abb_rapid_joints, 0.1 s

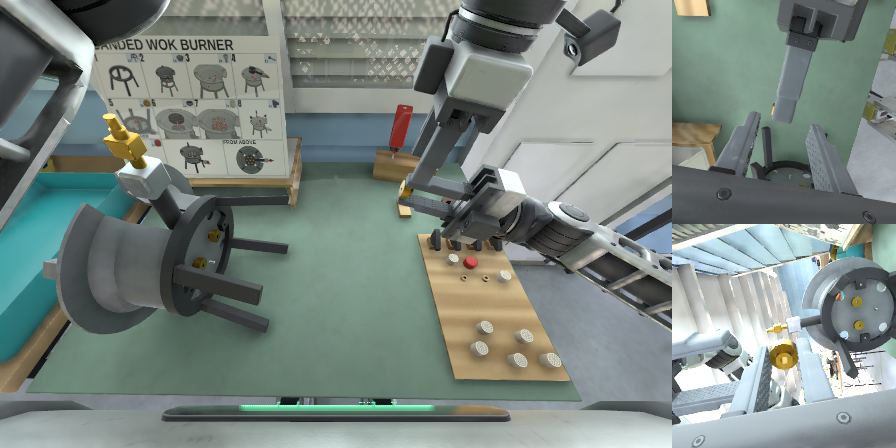R joints 4 63 -22 125 159 -36 -8, 352 -107 271, 22 96 14, 3 14 -99, 25. L joints 114 -10 -87 76 111 -101 -15, 350 -108 325, 3 13 -99, -98 22 0, 44. Torso joints 418. Base. Head 0 52. Camera 115 0 496, 62 0 -79, 0 -100 0
T_ROB_R: MoveAbsJ [3.6,63.2,-22.5,125.3,159.3,-36.4,-8.2], vmax, fine, tool0;
T_ROB_R: g_MoveTo 24.7;
T_ROB_L: MoveAbsJ [114.2,-10.1,-87.2,76.1,111.5,-101.4,-15.3], vmax, fine, tool0;
T_ROB_L: g_MoveTo 43.9;
Set_torso [418.3];
Set_base [0.0,0.0,0.0];
Set_head [0.0,52.0];

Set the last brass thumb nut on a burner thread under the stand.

T_ROB_R: g_MoveTo 0.2;
T_ROB_L: MoveAbsJ [113.8,-9.9,-87.5,76.6,111.1,-101.0,-15.1], vmax, fine, tool0;
Set_base [0.0,0.1,0.0];
Set_head [0.1,51.9];
